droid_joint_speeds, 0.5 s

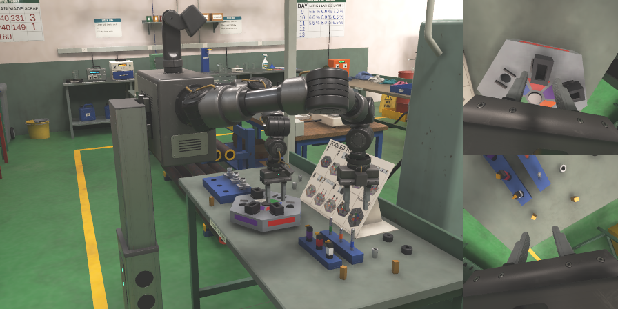R joints 115 58 -130 106 -68 7 -112, 470 -451 232, 0 0 -100, 92 -38 0, 44. L joints 88 -8 -115 95 -66 -5 99, 414 -32 114, 1 1 -100, -100 6 -1, 48. Torso joints 899. Base. Camera -315 -1487 751, 34 90 -27, 93 -36 -2

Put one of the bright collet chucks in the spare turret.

[0.01, 0.01, 0.00, 0.00, -0.01, 0.01, -0.01, 0.60, 0.21, 0.54, -0.17, 0.58, 0.16, -0.09, -1.03, 0.56, -0.005, 0.000, 0.000, 0.000]
